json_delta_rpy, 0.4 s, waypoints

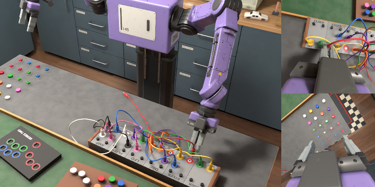R 355 -473 241, 39 -18 -90, -43 -90 0, 94. L 595 488 95, 57 -2 -82, -4 -100 0, 10. Base. Camera 1394 691 972, -70 -37 -62, -46 89 0

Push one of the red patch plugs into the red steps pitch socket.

{"right": {"position": {"x": 0.0, "y": 0.2, "z": 0.1}}, "left": {"position": {"x": -1.7, "y": 2.5, "z": -11.1}, "grip": 0.00}, "base": {"forward": 0.1, "left": 0.0, "turn_left": 0.0}}
